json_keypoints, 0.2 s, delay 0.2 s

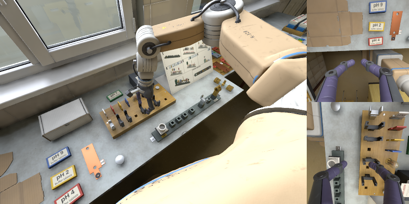R 408 -224 151, -1 11 -99, 100 0 -1, 54, tips 0 -35 146, 0 35 146. L 274 329 248, -2 0 -100, 0 -100 0, 14, tips 0 16 146, 0 -15 147. Base. Head -35 51. Camera 79 -43 652, 51 -36 -78, -58 -82 0
{"right": {"points": [408.4, -236.4, 270.6, 370.8, -223.7, 151.5, 444.5, -223.8, 151.1], "thumb": [0.0, -35.3, 146.0], "index": [0.0, 35.0, 146.3]}, "left": {"points": [276.3, 329.0, 367.9, 274.3, 311.9, 247.9, 274.4, 346.0, 247.9], "thumb": [0.0, 15.7, 146.2], "index": [0.0, -15.0, 146.5]}, "base": [0.0, 0.0, 0.000], "head": [-0.616, 0.894]}

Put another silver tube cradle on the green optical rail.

{"right": {"points": [439.8, -140.9, 256.9, 402.3, -124.1, 138.3, 476.3, -124.1, 138.0], "thumb": [0.0, -36.1, 146.0], "index": [0.0, 34.8, 146.3]}, "left": {"points": [276.2, 329.4, 367.6, 274.3, 312.1, 247.6, 274.3, 346.7, 247.6], "thumb": [0.0, 15.9, 146.2], "index": [0.0, -15.4, 146.6]}, "base": [0.1, 0.1, 0.000]}
